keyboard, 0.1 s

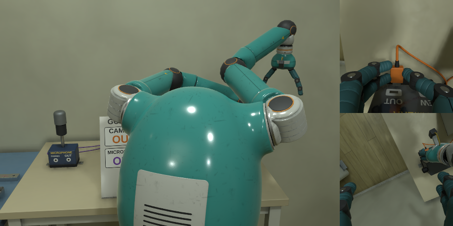R 437 344 1339, 0 100 0, -94 0 34, 126, tips 0 -75 146, 12 74 147, -12 74 147. L 285 623 1364, 0 100 1, -100 0 -8, 15, tips 0 17 144, 12 -14 146, -12 -15 146. Base. Camera 687, 0 31 95, 100 1 0

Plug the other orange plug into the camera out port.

L> w3 x15
